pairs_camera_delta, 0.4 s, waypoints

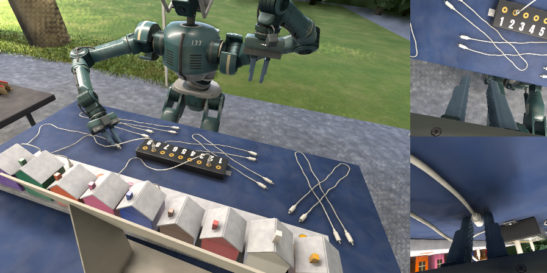R -360 29 868, 51 85 9, 63 -45 64, 16. L 163 -188 681, -7 78 62, -96 -23 18, 23. Base. Camera 597, 7 -79 -62

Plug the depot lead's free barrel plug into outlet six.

R: position x=+1 y=-8 z=-6 rotation rx=+0.1 ry=-0.1 rz=+0.2 grip=-16 | L: position x=+0 y=+0 z=+0 rotation rx=-0.2 ry=+0.0 rz=-0.1 | base forward=+0 left=+0 turn_left=+0.0
